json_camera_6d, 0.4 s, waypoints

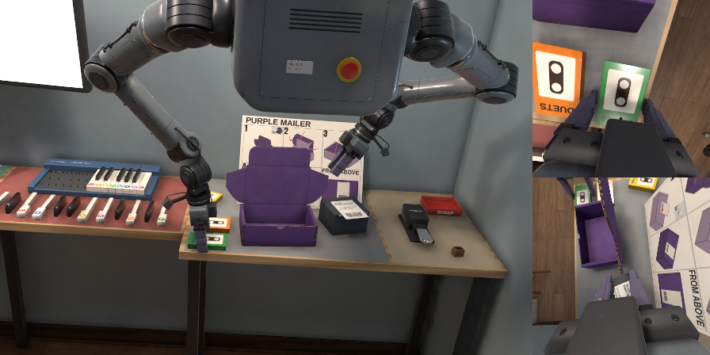R 209 -27 1651, -59 76 29, -10 -42 90, 29. L -180 179 1567, 6 91 41, 1 41 -91, 81. Base. Camera 835, 8 -91 -41
{"right": {"position": [0.209, -0.027, 1.651], "rotation": [-0.803, -0.503, -0.319, -0.097, -0.417, 0.904], "gripper": 0.029}, "left": {"position": [-0.180, 0.179, 1.567], "rotation": [0.998, -0.064, -0.014, 0.014, 0.413, -0.910], "gripper": 0.081}, "base": [0.000, 0.000, 0.000]}

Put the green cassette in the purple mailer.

{"right": {"position": [0.208, -0.027, 1.651], "rotation": [-0.803, -0.503, -0.319, -0.098, -0.417, 0.903], "gripper": 0.029}, "left": {"position": [-0.180, 0.179, 1.567], "rotation": [0.998, -0.064, -0.014, 0.014, 0.415, -0.910], "gripper": 0.056}, "base": [0.000, 0.000, 0.000]}
